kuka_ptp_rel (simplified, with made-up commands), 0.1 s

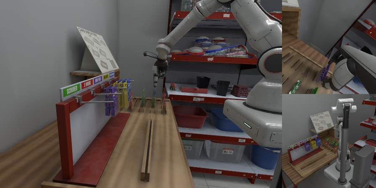R joints 41 30 97 -58 38 76, 524 -502 163, 6 0 -100, 2 -100 0, 42, tips 21 23 177, 21 109 178, 9 62 92, -14 58 82, -30 58 75. Torso joints 588. Base. Camera 518 644 356, 9 -97 -24, -99 -10 4

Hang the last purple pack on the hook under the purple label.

PTP_REL {A1 -0.06, A2 -3.00, A3 1.32, A4 1.27, A5 1.44, A6 -2.39}
GRIP(26.4)
SET_ring({ring_x 0.8, ring_y 1.2, ring_z -0.7})
